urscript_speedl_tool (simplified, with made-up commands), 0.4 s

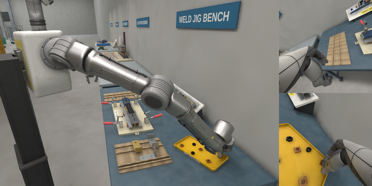R 399 631 733, 0 100 0, 68 0 73, 0, tips 18 43 122, 20 55 123, 7 47 74, -11 44 66. L -438 462 1532, 0 100 0, -72 0 -70, 50, tips 13 -18 134, 26 -83 136, 7 -84 136, -11 -44 71. Base. Camera 649, -1 36 93, 100 3 0

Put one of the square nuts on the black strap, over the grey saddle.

right: speedl(in_tool([0.003, -0.019, 0.024, 0.00, 0.00, 0.00]), a=5)
right: rq_move(255)
right: set_thumb([0.000, 0.000, 0.000])
right: set_index([0.000, 0.000, 0.000])
right: set_middle([0.000, 0.000, 0.000])
right: set_ring([0.000, 0.000, 0.000])
left: speedl(in_tool([-0.001, 0.000, 0.001, 0.00, 0.00, 0.00]), a=5)
left: rq_move(133)
left: set_thumb([0.000, 0.000, 0.000])
left: set_index([0.000, 0.000, 0.000])
left: set_middle([0.000, 0.000, 0.000])
left: set_ring([0.000, 0.000, 0.000])
set_base([0.000, 0.000, 0.000])
